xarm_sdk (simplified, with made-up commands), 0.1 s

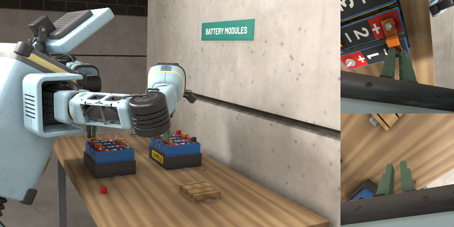R 370 -385 197, 0 0 -100, -73 -68 0, 13. L 332 30 126, 1 0 -100, -68 73 0, 9. Base. Camera -467 -1329 495, 66 73 -17, 74 -67 3
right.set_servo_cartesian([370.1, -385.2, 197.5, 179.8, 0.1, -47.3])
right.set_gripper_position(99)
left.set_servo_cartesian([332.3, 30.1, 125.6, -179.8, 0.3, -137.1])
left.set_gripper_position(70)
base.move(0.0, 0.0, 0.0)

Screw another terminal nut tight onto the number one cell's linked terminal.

left.set_servo_cartesian([332.3, 30.1, 122.6, -179.8, 0.3, -137.1])
left.set_gripper_position(0)
